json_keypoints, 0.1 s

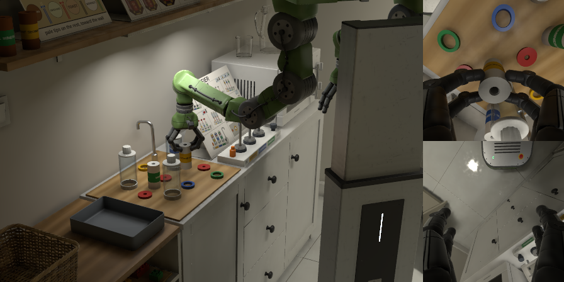R 366 -130 1031, 0 0 -100, 0 100 0, 126, tips 18 -74 147, 18 74 147, -18 74 147, -18 -74 147. L 419 449 906, 0 0 -100, -1 100 0, 26, tips 18 23 130, 18 -19 131, -18 -20 131, -18 21 131. Base. Camera -1525 891 1749, 89 -25 -38, -27 -96 -1
{"right": {"points": [366.4, -129.6, 1151.4, 366.2, -202.7, 1031.5, 366.2, -56.6, 1031.4], "thumb": [18.4, -73.8, 146.7], "index": [18.4, 73.6, 146.7], "middle": [-18.4, 73.6, 146.7], "ring": [-18.4, -73.6, 146.7]}, "left": {"points": [418.7, 448.3, 1025.8, 418.7, 471.7, 905.9, 419.4, 425.7, 905.7], "thumb": [18.2, 22.5, 130.3], "index": [18.4, -19.5, 130.5], "middle": [-18.4, -20.4, 130.7], "ring": [-18.4, 21.4, 130.8]}, "base": [0.0, 0.0, 0.000]}

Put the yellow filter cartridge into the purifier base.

{"right": {"points": [366.5, -129.6, 1151.4, 366.3, -202.7, 1031.4, 366.3, -56.6, 1031.4]}, "left": {"points": [417.6, 441.5, 1032.8, 417.4, 457.6, 912.8, 418.4, 426.0, 912.8], "thumb": [18.2, 14.0, 126.4], "index": [18.4, -5.6, 122.7], "middle": [-18.4, -5.4, 123.0], "ring": [-18.4, 5.6, 123.1]}, "base": [0.1, 0.0, 0.000]}
